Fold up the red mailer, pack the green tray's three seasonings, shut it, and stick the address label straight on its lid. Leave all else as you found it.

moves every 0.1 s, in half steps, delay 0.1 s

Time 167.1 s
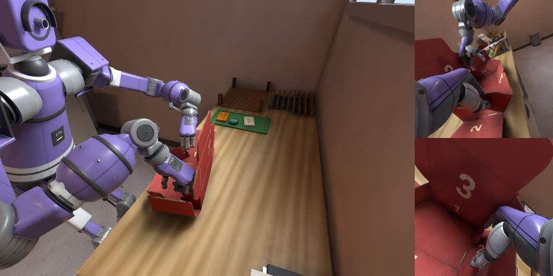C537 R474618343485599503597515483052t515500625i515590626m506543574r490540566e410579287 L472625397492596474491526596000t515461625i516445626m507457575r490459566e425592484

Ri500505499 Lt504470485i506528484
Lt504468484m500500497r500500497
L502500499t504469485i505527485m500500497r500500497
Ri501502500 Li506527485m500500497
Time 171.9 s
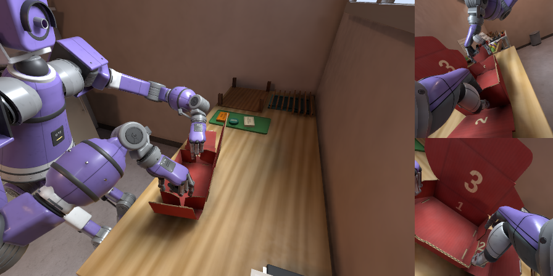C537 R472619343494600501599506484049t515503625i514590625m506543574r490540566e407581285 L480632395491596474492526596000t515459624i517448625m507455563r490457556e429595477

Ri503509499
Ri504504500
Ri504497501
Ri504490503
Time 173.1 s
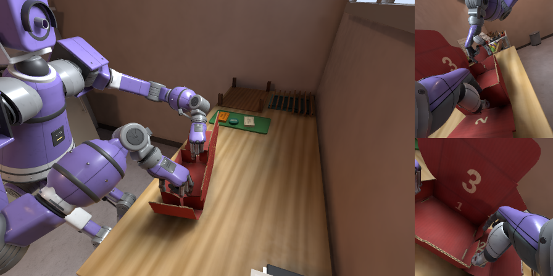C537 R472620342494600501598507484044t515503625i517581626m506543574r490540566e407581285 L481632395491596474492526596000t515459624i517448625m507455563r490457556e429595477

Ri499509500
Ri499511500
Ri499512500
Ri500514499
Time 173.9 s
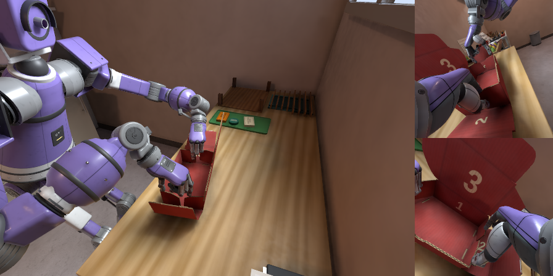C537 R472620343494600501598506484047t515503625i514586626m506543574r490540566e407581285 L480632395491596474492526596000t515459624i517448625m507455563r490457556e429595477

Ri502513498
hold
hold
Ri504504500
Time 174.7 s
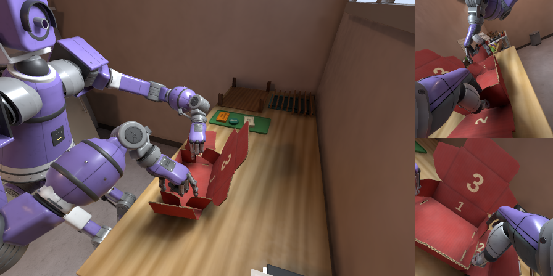C537 R473619342496600501599504484056t515503625i514604623m506543574r490540566e407581285 L480632395491596474492526596000t515459624i517448625m507455563r490457556e429595476

Ri504485503
Ri503486503
Ri503492502
Ri501499501
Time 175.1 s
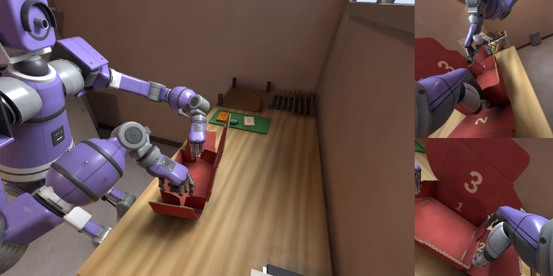C537 R472620342495600501599505484047t515503625i517586626m506543574r490540566e407581285 L481632395491596474492526596000t515459624i517448625m507455563r490457556e429595477

Ri500505500
Ri500508499
Ri499510499
Ri499512499
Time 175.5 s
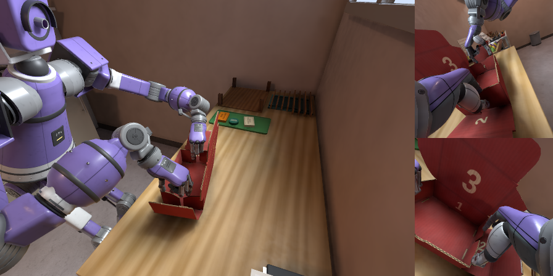C537 R472620343493600501598507484044t515503625i517581626m506543574r490540566e407581285 L481632395491596474492526596000t515459624i517448625m507455563r490457556e429595477

Ri499513499
Ri500514499
Ri500514499
Ri500514499
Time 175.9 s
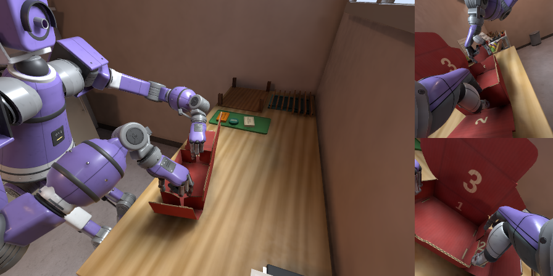C537 R472620343493600501598507484046t515503625i515585625m506543574r490540566e407581285 L480632395491596474492526596000t515459624i517448625m507455563r490457556e429595477

Ri500514499
Ri501514498
hold
hold
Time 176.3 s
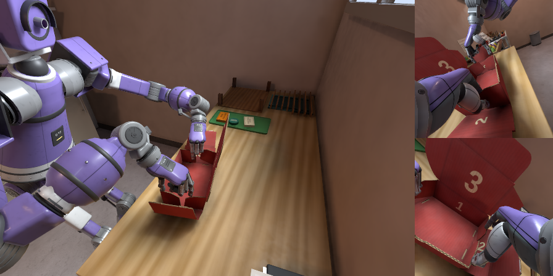C537 R472619343494600501599506484050t515503625i513591625m506543574r490540566e407580285 L480632395491596474492526596000t515459624i517448625m507455563r490457556e429595477

Ri503506499
Ri504501501
Ri504496502
Ri505491503 Lt507472486
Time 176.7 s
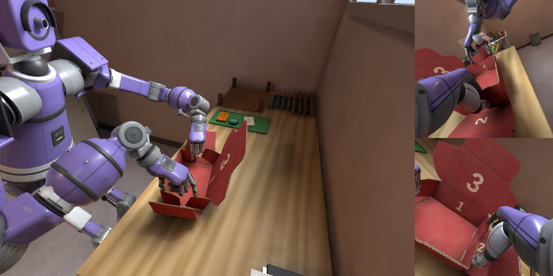C537 R473619342495600501599505484056t515503625i513604622m506543574r490540566e407581285 L480632395491596474492526596000t515459624i517448625m507455563r490457556e429595476

Ri504487503
Ri504484504
Ri504483503
Ri503487502
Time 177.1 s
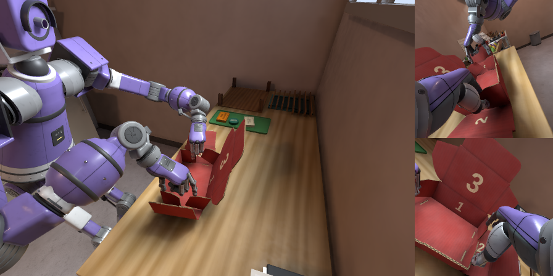C537 R473619342496600501599504484053t515503625i515598624m506543574r490540566e407581285 L481632395491596474492526596000t515459624i517448625m507455563r490457556e429595476

hold
hold
Ri500505500
Ri500508500
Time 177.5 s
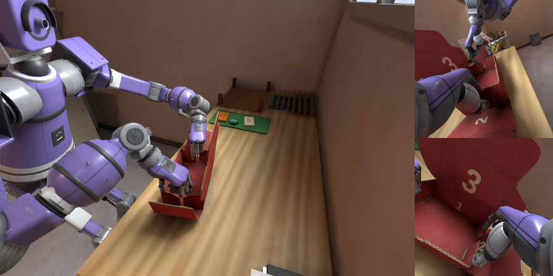C537 R472620342494600501598507484044t515503625i517581626m506543574r490540566e407581285 L481632395491596474492526596000t516459624i517448625m507455563r490457556e429595477

Ri499510500
Ri499511500
Ri499513499
Ri500513499
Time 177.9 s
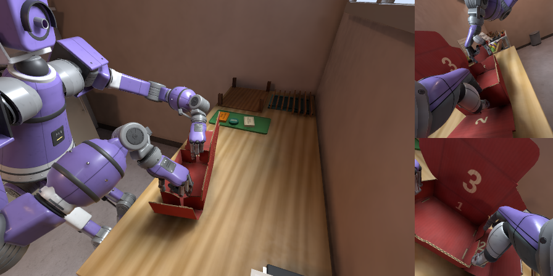C537 R472620343493600501598507484046t515503625i516583626m506543574r490540566e407581285 L481632395491596474492526596000t515459624i517448625m507455563r490457556e429595477

Ri500514499
Ri501514499
Ri501514498
Ri501513498
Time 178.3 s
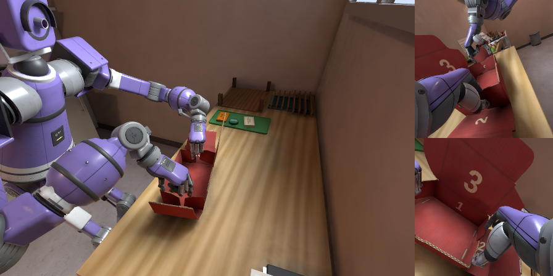C537 R472619343494600501599506484048t515503625i514588626m506543574r490540566e407581285 L480632395491596474492526596000t515459624i517448625m507455563r490457556e429595476

Ri502512498
hold
hold
Ri503505500
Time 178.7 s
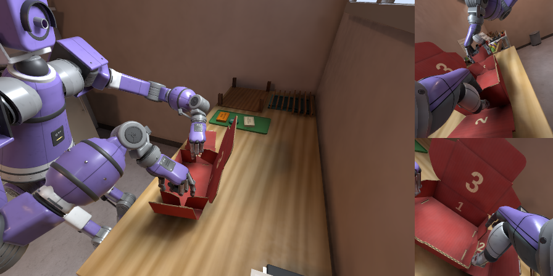C537 R472619343495600501599505484052t515503625i514597624m506543574r490540566e407580285 L480632395491596474492526596000t515459624i517448625m507455563r490457556e429595476

Ri503501501
Ri504496502
Ri504491502
Ri504487503
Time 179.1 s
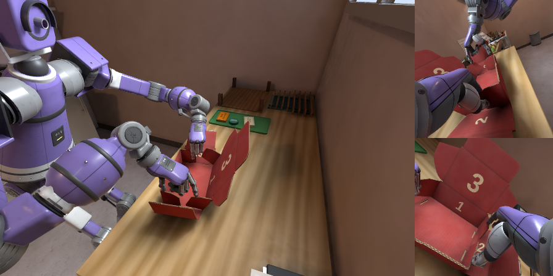C537 R473619342496600501599504484056t515503625i514605623m506543574r490540566e407581285 L481632395491596474492526596000t515459624i517448625m507455563r490457556e429595476

Ri504485503
Ri504487502
Ri503492501
hold
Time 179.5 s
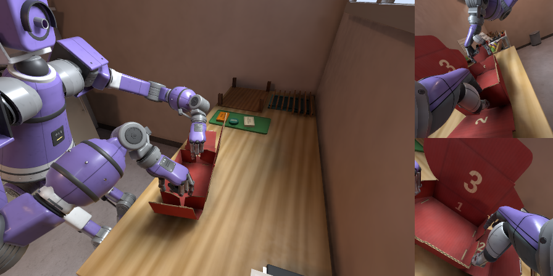C537 R472620342495600501599506484046t515503625i517585625m506543574r490540566e407581285 L481632395491596474492526596000t516459624i517448625m507455563r490457556e429595477

Ri500504501
Ri500507500
Ri499509500
Ri499510500
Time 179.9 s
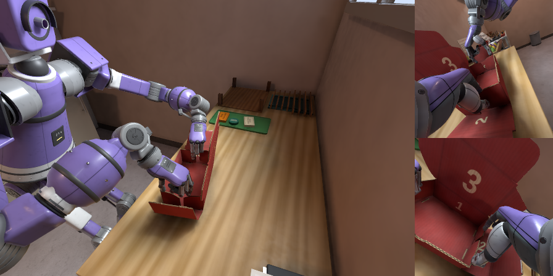C537 R472620343493600501598507484045t515503625i517582626m506543574r490540566e407581285 L481632395491596474492526596000t516459624i517448625m507455563r490457556e429595477

Ri499512500
Ri499513499
Ri500514499
Ri500514498
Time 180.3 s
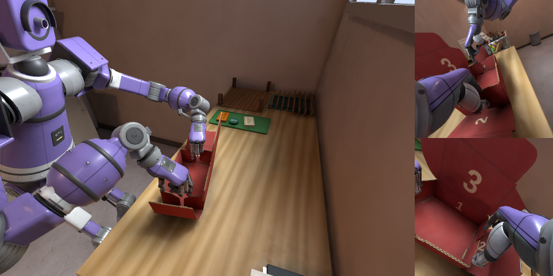C537 R472620343494600501598507484047t515503625i515585626m506543574r490540566e407581285 L481632395491596474492526596000t515459624i517448625m507455563r490457556e429595477

Ri501514498
Ri501513498
Ri502512498
hold
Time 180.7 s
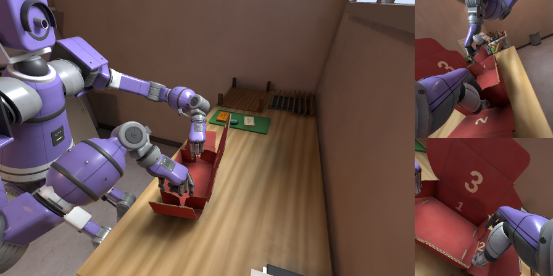C537 R472619343494600501599506484050t515503625i513592625m506543574r490540566e407581285 L480632395491596474492526596000t515459624i517448625m507455563r490457556e429595476

Ri503507499
hold
Ri504499501
Ri504495502
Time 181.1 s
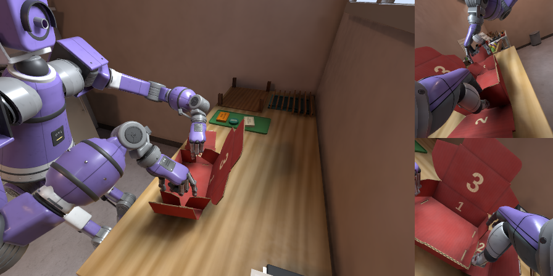C537 R473619342495600501599505484055t515503625i513602623m506543574r490540566e407580285 L481632395491596474492526596000t516459624i517448625m507455563r490457556e429595476

Ri504492503
Ri504489503
Ri504488503
Ri504489502
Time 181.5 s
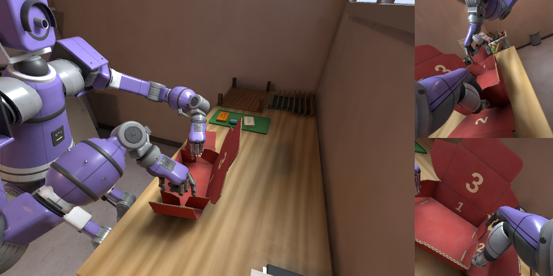C537 R473619342496600501599504484052t515503625i515595625m506543574r490540566e407580285 L481632395491596474492526596000t515459624i517448625m507455563r490457556e429595476

hold
hold
Ri500505500
Ri500508500
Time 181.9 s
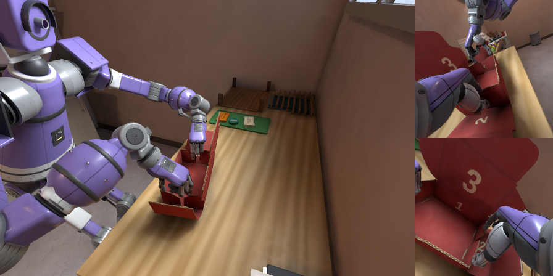C537 R472620343494600501598506484045t515503625i517582626m506543574r490540566e407581285 L481632395491596474492526596000t516459624i517448625m507455563r490457556e429595477

Ri499510500 L500508500497502499500t506473487i506529483
Ri499511500 L501508502488510495500
Ri499513499 L502508504479518495500
Ri500513499 L503508505476522497500
Ri500514498 L504510507478522501500
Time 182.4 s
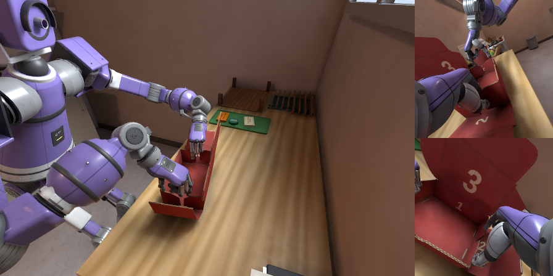C537 R472620343494600501598507484046t515503625i515584626m506543574r490540566e407581285 L481632395491594466500534594000t516459624i517448625m507455563r490457556e428597475

L502510504485514510500
Ri500498500 L501510502495504516500
Ri500494501 L500518500
L499524498499500507500
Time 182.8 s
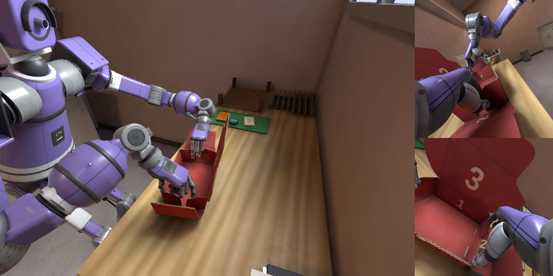C537 R472621343492600501598508484053t515502625i515597625m506543574r490540566e407581285 L481632396483590459507543590000t517460624i517448625m507455563r490457554e430598471

Rt500500499 L499524498
Ri500498500 Lt503471486i506529484
hold
hold
hold
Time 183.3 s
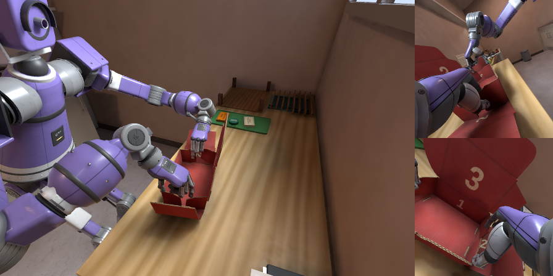C537 R472621343492600501598508484049t515503624i515590626m506543574r490540566e407581285 L481632396483590459507542590000t516460624i517447625m507455563r490457553e430598471

Rt501500501 L500522496498502505500
L498522492497504504500
L498522488496508502500
Rt501499500 L497522486498510501500
L494520485500514500500
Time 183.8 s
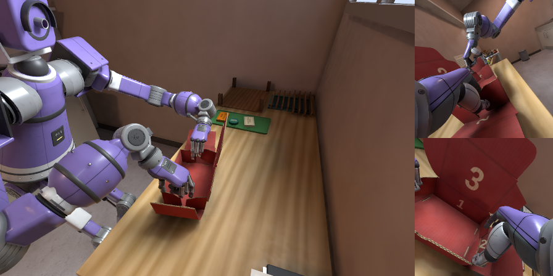C537 R472621342492600501598508484048t515504625i515590626m506543574r490540566e407581285 L481632395484590460511542590000t516460624i517447625m507455563r490457553e431598470

Rt501498500 L494520485503518501500
L497520486505520504500
R502502499 L496520489506516506500
R503490501 L498520492506512506500
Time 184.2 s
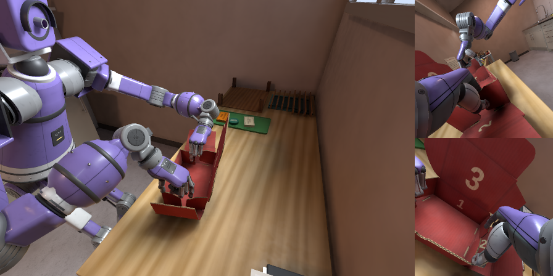C537 R472621342492600501598508484049t515503625i515590626m506543574r490540566e407581285 L480632392481592466522538590000t515459623i517447625m507455563r490457554e434597466

R503478501500498500500t500501500i499499500 L500520496504508507500
R504468500498486496500t500503500i500496500m500500499r500500499
R508464498497474495500t500511500i501489500m500500497r500500497 L501520502
R511474499495462496500t499500500i500499500m501500500r501500500
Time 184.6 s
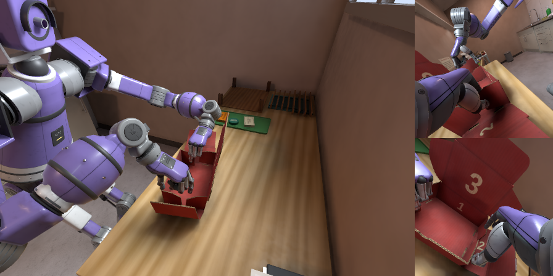C537 R472616342493600500599507491046t516505625i515588626m506543574r490540566e407579284 L479632391479593469526536590000t515459623i516447625m507455563r490457554e437596462

R512486498494456494500t499503500i499498500m500500501r500500501
R512494498493452492500t500503500i500496500m500500501r500500501e483486482
R512498498495452491500t500499500i500499500m500500501r500500501e483486482
R511500496495452491500t500502500i500498500 Le501500497
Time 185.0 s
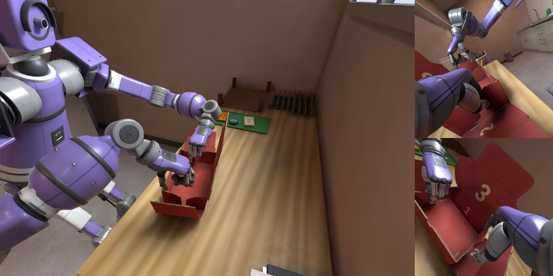C537 R474612342500600494597502524037t515510625i515582626m506543574r490540566e405576281 L480632391479593469526536590000t515459623i516447625m507455563r490457554e437596462

R513502495493452492500t500503499i500496499
R514502497493452492500t501515498i501485498m500500497r500500498
R511504496494452494500t500501500i500497500m499500500r499500500
R511504496494452494500t500503500i500499500
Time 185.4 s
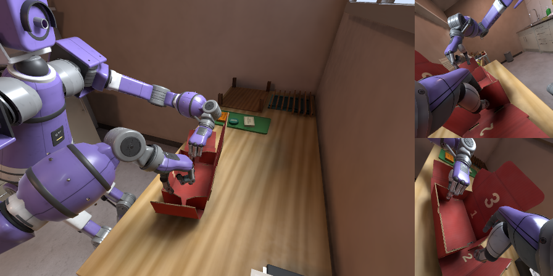C537 R477612341508599491582498557026t516518624i516573625m506543573r490540565e402574279 L480632391479593469526536590000t515459623i516447625m507455563r490457554e437595463

R513504495493452492500t500504500i500495500m500500501r499500500
R513506495493452492500t501517497i502483497m501500497r500500497
R511508496493452492500t500502500i500497500m501500500r501500500
R511510496493450492500t499499501i499502501m500500501
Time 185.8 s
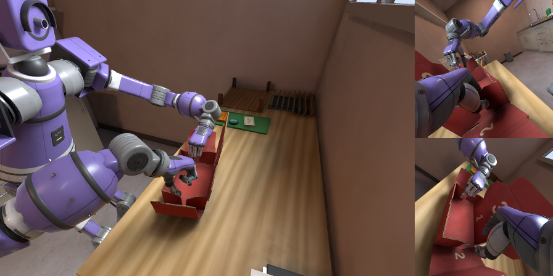C537 R479613340517598491557498582013t516526623i517564624m506543572r489540564e401574278 L480632391479593469526536590000t515459623i516447625m507455563r490457554e437595463

R512510493494452494500t500503500i500498500m499500500r500500501
R512510493494452494500t500500501i499500501m499500501r500500501
R513508495495454491500t500502500i500499500
R510506497497472495500t501511498i501490498m500500499r500500498
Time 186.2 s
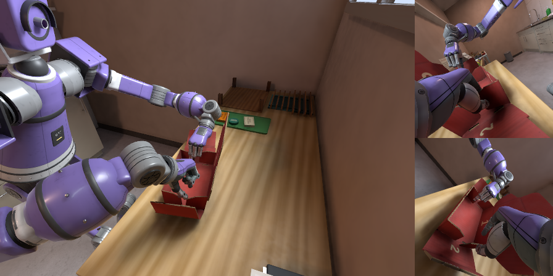C537 R481615339525597495523499597015t515525624i516567625m506543573r490540566e404575280 L480632391479593469526536590000t515459623i516447625m507455563r490457554e437595463

Rt500502500i499500500m500501501r499500500
Rt500505499i500496499m500501500r500500499
Rt499495501i499506501m500500501r500500501
hold
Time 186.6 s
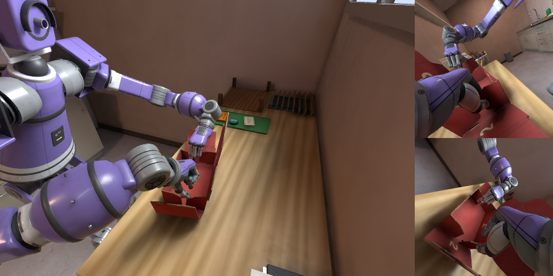C537 R482615339527596496516499599009t516530623i516563624m506544574r490540565e405575281 L480632391479593469526536590000t515459623i516447625m507455563r490457554e437595463

Rr500500501
R504502500
hold
R504504500
hold
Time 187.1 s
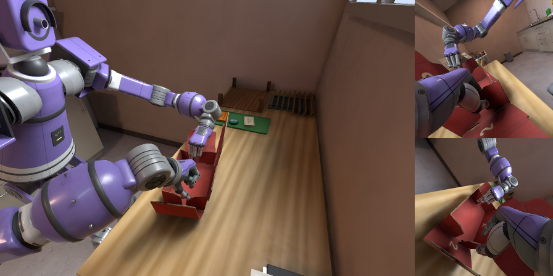C537 R482615339527596496516499599014t515526624i516567625m506543574r490540566e405575281 L480632391479593469526536590000t515459623i516447625m507455563r490457554e437595463

hold
hold
R502528499t500502500i500499500
R502554499t500507499i500495499m500500498r500500498e496514502
R502558499t500502500i500499500m500501500r501500500
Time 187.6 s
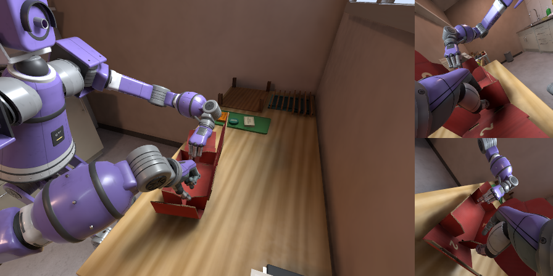C537 R482617339527596496516500599014t515527624i516567625m506543574r490540566e405576282 L480632391479593469526536590000t515459623i516447625m507455563r490457554e437595463

R502546499t500499500m500500501r500500501
R501528502i499502501r500500501
hold
hold
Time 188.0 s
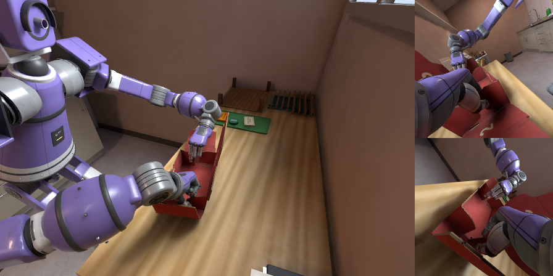C537 R482627339527596496516500599012t515528624i515566625m506543574r490540566e404580282 L480632391479593469526536590000t515459623i516447625m507455563r490457554e437595463

Rt500502501i500497500
Rt500504501i501494500
Rt500505500i501494500
Rt500506500i501494500
Rt500506500i500494500
